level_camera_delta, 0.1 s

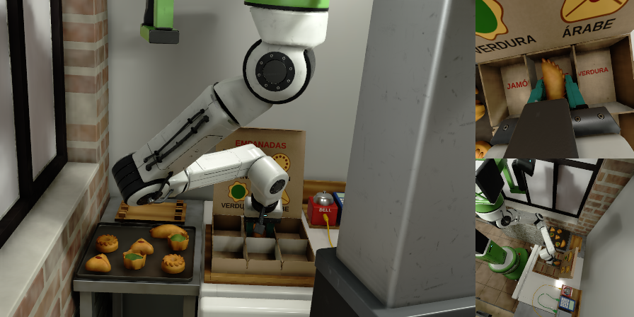R 103 654 1295, -2 89 46, 100 0 5, 41. Base. Camera 696, 2 33 94, 100 -7 0

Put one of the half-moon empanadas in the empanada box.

R500509499500500500510 B500500500
